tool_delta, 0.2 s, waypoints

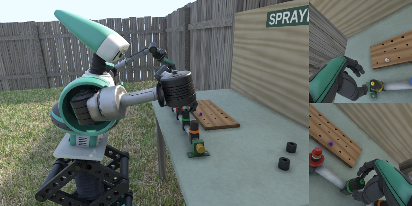R 136 360 971, 4 100 -1, 99 -4 16, 40, tips 14 19 125, 24 74 126, 7 75 126, -10 42 60, -22 40 55. L 87 271 1385, 0 100 -1, -87 0 -49, 30, tips 15 -24 124, 24 -69 126, 6 -69 126, -10 -40 66, -22 -39 60. Base. Camera 485, -1 31 95, 100 5 0

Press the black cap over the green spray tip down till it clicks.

R499499493502501500501t500500500i500500500m500501500r500499505l501500504 L500500500500500500499t500500500i500500500m500500500r500500500l500500500 B500500500
